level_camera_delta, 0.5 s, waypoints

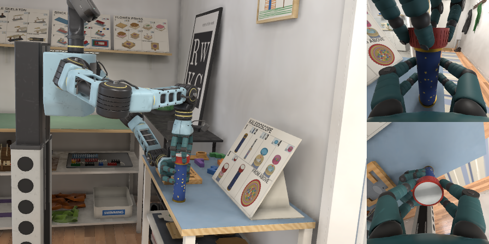R 11 344 1314, 0 100 0, -23 0 -97, 41, tips 19 -28 130, 19 29 130, -19 28 131, -19 -27 131. L 11 411 1315, 42 4 -91, -91 -1 -42, 35, tips 18 26 130, 19 -25 130, -19 -25 130, -19 26 130. Camera 501, 1 17 99, 100 -5 0

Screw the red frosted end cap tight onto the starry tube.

R501500500500500500515t500492500i500508500m500509500r500491500 L499501500500500500485t501481495i500534483m500534483r500466484
